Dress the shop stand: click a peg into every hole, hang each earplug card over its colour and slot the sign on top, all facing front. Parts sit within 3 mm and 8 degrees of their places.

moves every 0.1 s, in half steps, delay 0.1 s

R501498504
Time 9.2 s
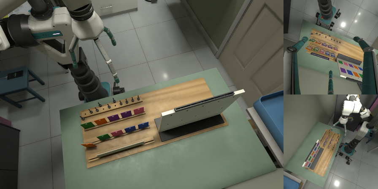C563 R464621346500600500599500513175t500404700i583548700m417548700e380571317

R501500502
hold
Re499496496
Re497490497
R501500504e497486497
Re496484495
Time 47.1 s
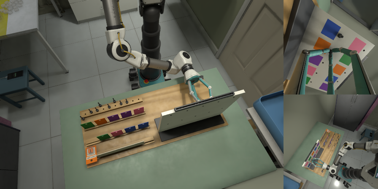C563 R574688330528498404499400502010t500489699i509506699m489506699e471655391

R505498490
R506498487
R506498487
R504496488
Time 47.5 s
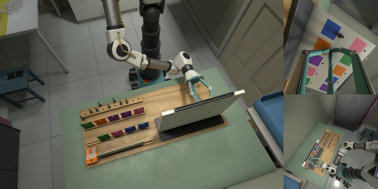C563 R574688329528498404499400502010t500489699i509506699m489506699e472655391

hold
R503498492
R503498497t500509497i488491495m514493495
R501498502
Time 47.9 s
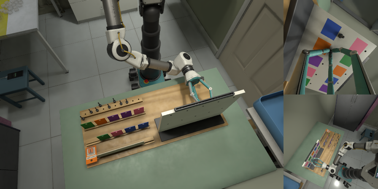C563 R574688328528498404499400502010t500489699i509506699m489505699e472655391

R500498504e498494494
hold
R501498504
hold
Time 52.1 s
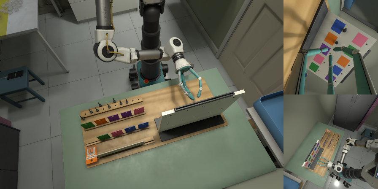C563 R557689342530526408510403476024t500481700i516509699m484509699e448652389

R393490505545496517500e384446489
R393492505545498517500e388440492
R394492504546498519500e391432495
R394492504546496519500e394426498
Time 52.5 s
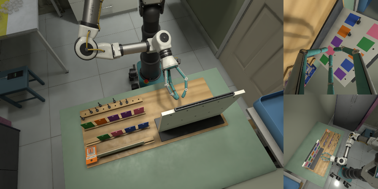C563 R538689343528552419520415452024t500481700i516509699m484509699e428642387

R394492504546496519500e397420501
R394492502545496517500e401416506
R394492502545496517500e407412510
R396494502546498519500e414408510
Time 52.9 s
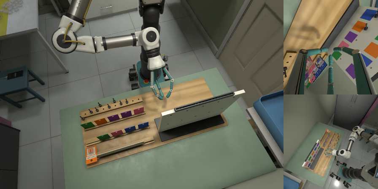C563 R520690344523574436529433432024t500481700i516509699m484509699e412629387

R394494502546498519500
R396496502548496518500
R396496502548496518500
R396496502548496518500
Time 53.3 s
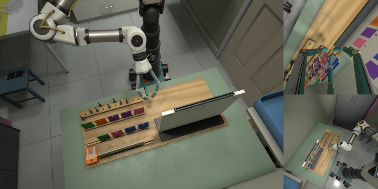C563 R501691346515590459537456418024t500481700i516509699m484509699e400615390

R397498501545498517500
R405498502542498516500
R417500502538498515500e481454505
R434502502533498513500
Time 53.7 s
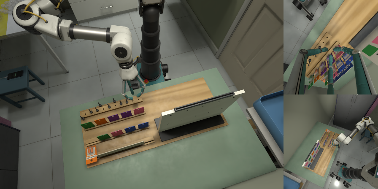C563 R483691347507598483541482411024t500481700i516509699m484509699e394605392

R460516501528498511500
R481530501521498509500
R494536502513498506500
R501534502
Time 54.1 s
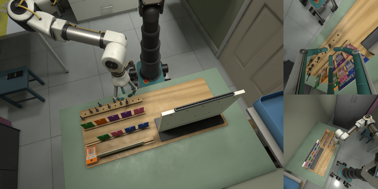C563 R476694348501600498543498410024t500481700i516509699m484509699e396604390

R501522502503500501500
hold
hold
hold
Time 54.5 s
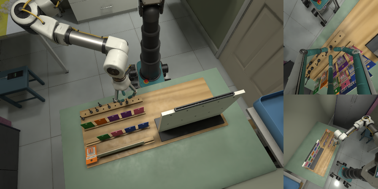C563 R475698348500600500544500410024t500481700i516509699m484509699e397605390

hold
R501504502
R503512501
R503530501
R503544501
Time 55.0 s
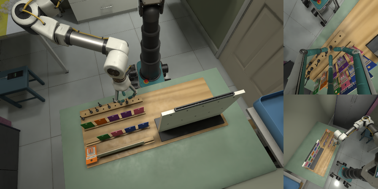C563 R476700347500600500544500410024t500481700i516509699m484509699e397606389

R501556504
R501556504
R501546504
R503532501
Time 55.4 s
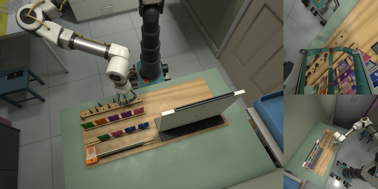C563 R476710348500600501544500410024t500481700i516509699m484509699e399611389

R503516501
hold
hold
hold
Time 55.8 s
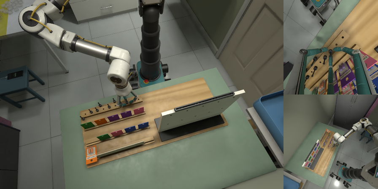C563 R476712348500600500544500410024t500481700i516509699m484509699e399612389

Rt500503500i498499500m501500500
Rt500505500i496498500m503499500
Rt500505500
Rt500505500i496498500m503498500
Rt500505500i496498500m503498500
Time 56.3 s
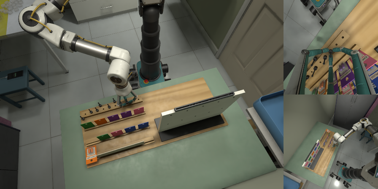C563 R476712348500600500544500410015t500487700i512507699m487508699e399612390

Rt500501500i496498500
Ri501500500m503498501
Rt500505498i496498498m503498499
Rt500510497i491495496m508496497
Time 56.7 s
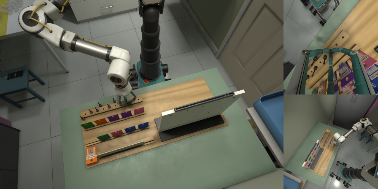C563 R476712348500600500544500410012t500488700i511506699m489506700e399612390

Ri489494496m508495496
Rm509495496
hold
hold
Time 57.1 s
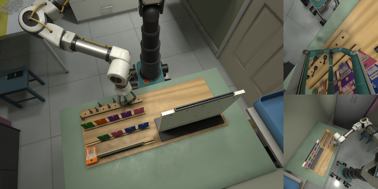C563 R476712348500600500544500410010t500489699i510506699m489507699e399612390

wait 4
R502488499
R502476499498500501500e494484500
R501462502493500498500
R503456503488502496500
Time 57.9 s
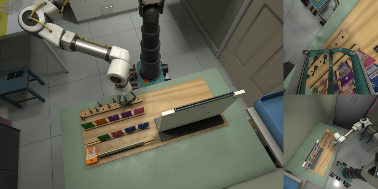C563 R476710347500600500544500410010t500489699i510506699m489507699e398610390

R513456506480502493500i491494497
R526460505475502490500
R548470503468502489500m509494496
R566478500463504486500
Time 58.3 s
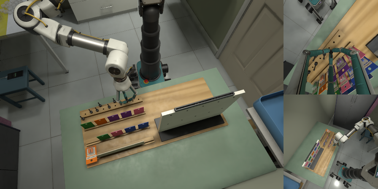C563 R478703347504599488542488410010t500490699i510506699m489507699e395609393

R582484501458504484500
R590484500455504483500
R592484501455504483500i489494496e522554502
R592484499455504483500e530558499
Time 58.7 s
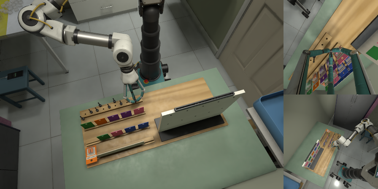C563 R492700345512593465538463415010t500490699i510506699m489507699e398618393

R591486497455504483500e536564499
R591488497455504483500e544572502
R592488499454504481500t500507498i491494497e551576504
R594486498452504482500i490493496e555576504
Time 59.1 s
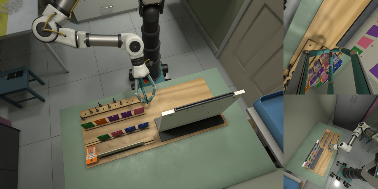C563 R507697343519580443531440427010t500490699i510506699m489507699e406629393

R591488497452504482500e562576506
R593488496452504482500e569572506
R593488496453504484500
R593490496453502484500
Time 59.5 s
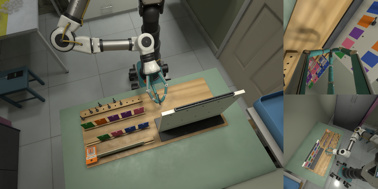C563 R523695341525559423522419445010t500489700i510506699m489506699e418642393

R592490495453504484500
R592490495455504483500e586556506
R594490494455504483500e592548501
R591490493455502483500e594540500
